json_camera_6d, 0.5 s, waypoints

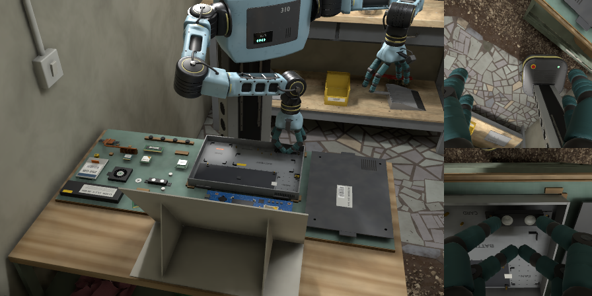R 210 1 1425, 0 86 50, 97 11 -19, 39, tips 19 -27 131, 19 29 132, -19 7 126, -19 -7 126. L 530 -214 1425, 3 80 60, -93 24 -27, 112, tips 19 66 131, 19 -66 131, -19 -66 131, -19 66 131. Base. Camera 925, -3 -80 -60
{"right": {"position": [0.210, 0.001, 1.425], "rotation": [0.222, -0.493, 0.841, 0.975, 0.110, -0.194], "gripper": 0.039, "thumb": [0.019, -0.027, 0.131], "index": [0.019, 0.029, 0.132], "middle": [-0.019, 0.007, 0.126], "ring": [-0.019, -0.007, 0.126]}, "left": {"position": [0.530, -0.214, 1.425], "rotation": [0.364, 0.554, -0.748, -0.931, 0.244, -0.272], "gripper": 0.112, "thumb": [0.019, 0.066, 0.131], "index": [0.019, -0.066, 0.131], "middle": [-0.019, -0.066, 0.131], "ring": [-0.019, 0.066, 0.131]}, "base": [0.000, 0.000, 0.000]}

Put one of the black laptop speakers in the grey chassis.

{"right": {"position": [0.210, 0.008, 1.431], "rotation": [0.222, -0.493, 0.841, 0.975, 0.110, -0.193], "gripper": 0.024, "thumb": [0.019, -0.012, 0.127], "index": [0.019, 0.007, 0.125], "middle": [-0.019, 0.007, 0.125], "ring": [-0.019, -0.007, 0.125]}, "left": {"position": [0.530, -0.214, 1.425], "rotation": [0.364, 0.553, -0.749, -0.931, 0.244, -0.272], "gripper": 0.112, "thumb": [0.019, 0.066, 0.131], "index": [0.019, -0.066, 0.131], "middle": [-0.019, -0.066, 0.131], "ring": [-0.019, 0.066, 0.131]}, "base": [0.000, 0.000, 0.001]}
